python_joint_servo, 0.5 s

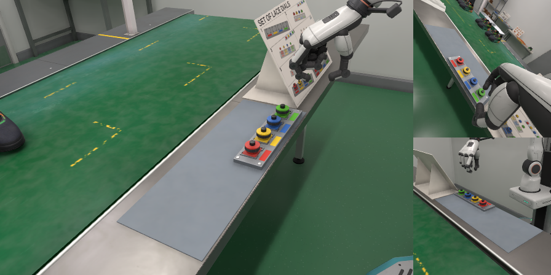R joints 16 -6 111 17 65 -86, 549 -13 136, 0 0 -100, 80 60 0, 26, tips 23 33 154, 23 100 156, 9 62 105, -14 57 94, -30 55 85. Torso joints 312. Camera 183 839 551, 57 -61 -55, -76 -65 -6
arm.servo_j([0.272, -0.102, 1.936, 0.303, 1.139, -1.493])
arm.gripper.move(0.026)
arm.move_thumb(0.023, 0.033, 0.154)
arm.move_index(0.023, 0.100, 0.156)
arm.move_middle(0.009, 0.062, 0.105)
arm.move_ring(-0.014, 0.057, 0.094)
arm.move_little(-0.030, 0.055, 0.085)
torso.move(0.312)

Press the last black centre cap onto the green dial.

finish()
